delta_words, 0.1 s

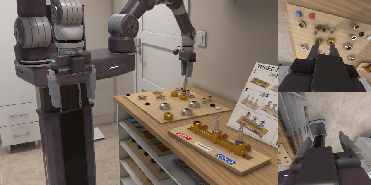R -177 231 722, 0 100 0, -76 0 -65, 94. L 261 353 1529, -1 100 -2, 43 -1 -90, 38. Base. Camera 491, 0 29 96, 100 1 0

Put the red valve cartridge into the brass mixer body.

R right 0 L left 2 down 4 away 33 tipaway 1 cw 1 B500500500
